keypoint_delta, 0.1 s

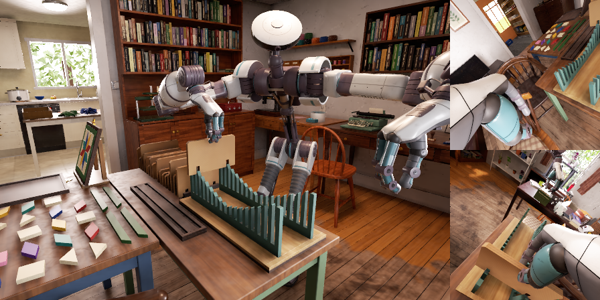R -53 218 1011, -4 100 6, 61 7 -79, 8, tips 21 46 155, 30 74 155, 5 74 155. L 355 207 515, 0 100 0, 97 0 23, 17, tips 19 -40 153, 30 -78 155, 6 -78 155. Base. Camera 487, 0 26 97, 100 1 0

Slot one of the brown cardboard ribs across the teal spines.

R500524500505501494495499506t500515495i500491497m501492496 L500500500496500499505500501t500500500i500500500m500500500 B500500500
